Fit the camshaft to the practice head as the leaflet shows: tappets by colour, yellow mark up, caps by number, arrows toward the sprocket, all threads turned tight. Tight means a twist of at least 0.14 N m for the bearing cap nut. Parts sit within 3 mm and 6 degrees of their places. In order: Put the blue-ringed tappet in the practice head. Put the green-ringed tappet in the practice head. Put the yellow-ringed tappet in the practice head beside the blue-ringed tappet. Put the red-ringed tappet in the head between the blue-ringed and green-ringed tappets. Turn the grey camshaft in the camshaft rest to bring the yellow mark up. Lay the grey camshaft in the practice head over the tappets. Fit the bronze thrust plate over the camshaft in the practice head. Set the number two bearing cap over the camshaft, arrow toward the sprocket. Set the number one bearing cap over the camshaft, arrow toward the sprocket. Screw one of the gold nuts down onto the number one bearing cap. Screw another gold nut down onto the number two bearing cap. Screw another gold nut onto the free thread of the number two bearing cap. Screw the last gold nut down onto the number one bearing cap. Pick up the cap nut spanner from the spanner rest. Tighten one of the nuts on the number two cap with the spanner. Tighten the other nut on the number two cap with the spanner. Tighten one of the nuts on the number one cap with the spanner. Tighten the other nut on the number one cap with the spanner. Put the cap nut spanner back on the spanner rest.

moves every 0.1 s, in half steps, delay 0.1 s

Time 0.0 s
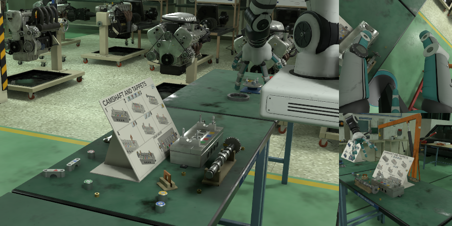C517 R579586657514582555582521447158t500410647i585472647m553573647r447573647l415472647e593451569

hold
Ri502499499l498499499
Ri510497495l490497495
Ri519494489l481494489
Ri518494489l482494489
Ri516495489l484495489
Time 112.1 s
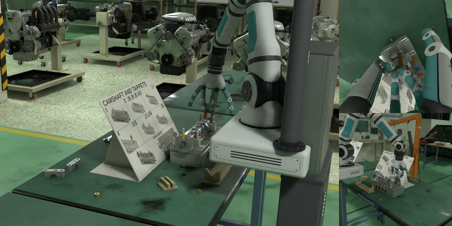C517 R542635707492599494471492404002t500491646i589471645m505508647r493506647l411471645e569506636

R501508496
hold
R502500501
R502500505t499512493r509487491
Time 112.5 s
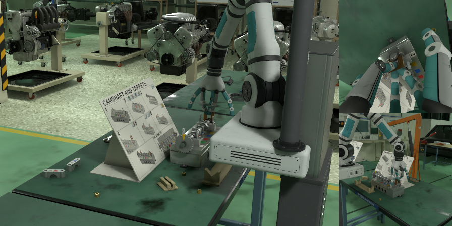C517 R543636706492600495472493404002t500491646i589471645m505508647r493506647l411471645e569506637

R499500502t499512493
R495500496t499512493m492490493
R500500496t499512493
R507500498t499512493r509487490
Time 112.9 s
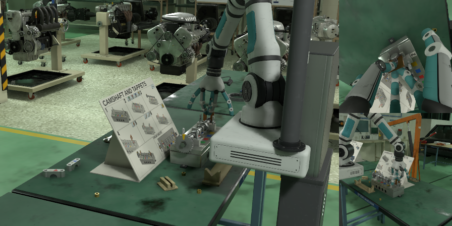C517 R542637707492600495472493404002t500491646i589471645m505508647r494507647l411471645e569506637

R504500501t499512493
R497500503t498512493
R496502499t498512493r509488491
R502502494t498512492
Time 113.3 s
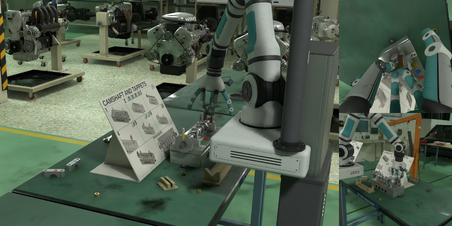C517 R542637707492600495472493404002t500491646i589471645m505508647r494506647l411471645e569506638

R505502498t498512493r508488492
R506504502t498512493m493489492
R502506501t498511493
R499508497t498512493r509488491
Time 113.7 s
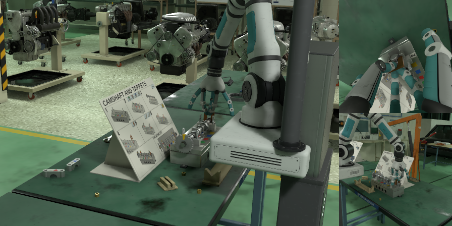C517 R543637707492600495472493404002t500491646i589471645m505508647r493506647l411471645e569506638

Rt498512493m493490493
Rt498512493
Rt498512493r508489492
Rt498512493
R501504498t498512493
R501492498t498512493
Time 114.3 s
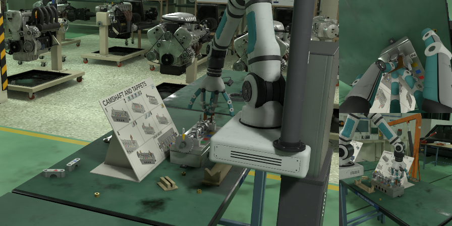C517 R543637707492600495472493404002t500491646i589471645m505507647r494506647l411471645e569506638

R501480498t498512493
R501480498t498512493r509487491
Rt498512493
Rt498512493
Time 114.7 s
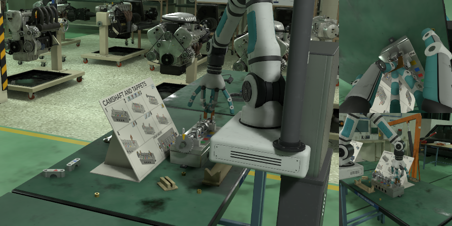C517 R543634707492600495472493404002t500491646i589471645m506507647r494506647l411471645e569506636

Rt498512493
Rt498512493
R500498500504500500500t498512493m493490493
R499500502507500498500t498512493
R500506500t498512492
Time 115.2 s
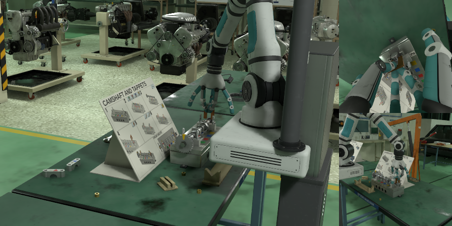C517 R543634707493600497472495404002t500491646i589471645m506507647r494506647l411471645e569505635

R503512499t498512492
R504510500t498512493r509488491
R506504500t498512493
R500500500t498512493
